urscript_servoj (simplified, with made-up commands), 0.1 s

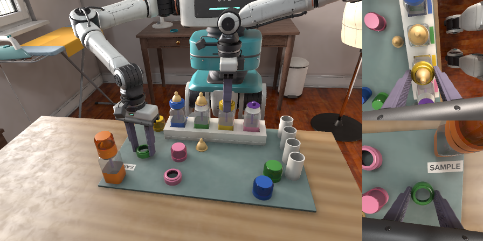R joints 86 44 -106 95 -95 71 -117, 478 -231 38, 1 0 -100, -20 -98 0, 52. L joints 104 17 -107 117 -83 73 -171, 333 27 141, 0 0 -100, -100 -5 0, 52. Torso joints 373. Base. Camera 1050 57 558, -80 -21 -56, -21 98 -7
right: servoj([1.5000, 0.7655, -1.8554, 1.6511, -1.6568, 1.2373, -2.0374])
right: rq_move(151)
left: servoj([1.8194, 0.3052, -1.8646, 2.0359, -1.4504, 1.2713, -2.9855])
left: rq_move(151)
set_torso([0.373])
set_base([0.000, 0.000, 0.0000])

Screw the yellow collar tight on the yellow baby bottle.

right: servoj([1.5675, 0.7801, -1.8223, 1.7169, -1.6069, 1.3192, -2.0973])
right: rq_move(171)
left: servoj([1.8187, 0.3054, -1.8642, 2.0358, -1.4511, 1.2718, -3.0029])
left: rq_move(125)
set_base([0.000, 0.000, -0.0003])
